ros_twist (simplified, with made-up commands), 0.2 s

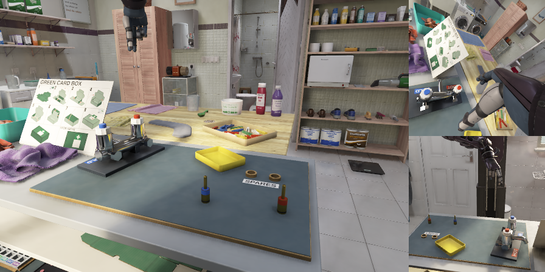R 578 30 1183, -3 4 -100, 87 49 -1, 81, tips 13 -11 103, 20 89 104, 5 90 105, -8 34 56, -18 33 50. Base. Camera -114 -383 1155, 92 26 -30, 27 -96 -1

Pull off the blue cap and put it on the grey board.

twist: {linear: {x: 0.000, y: 0.067, z: 0.034}, angular: {x: -0.12, y: -0.08, z: 0.04}}
gripper: {position: 0.081}
thumb: {thumb_x: 0.000, thumb_y: 0.000, thumb_z: 0.000}
index: {index_x: 0.000, index_y: 0.000, index_z: 0.000}
middle: {middle_x: 0.000, middle_y: 0.000, middle_z: 0.000}
ring: {ring_x: 0.000, ring_y: 0.000, ring_z: 0.000}
little: {little_x: 0.000, little_y: 0.000, little_z: 0.000}
cmd_vel: {linear: {x: 0.000, y: 0.000}, angular: {z: 0.00}}
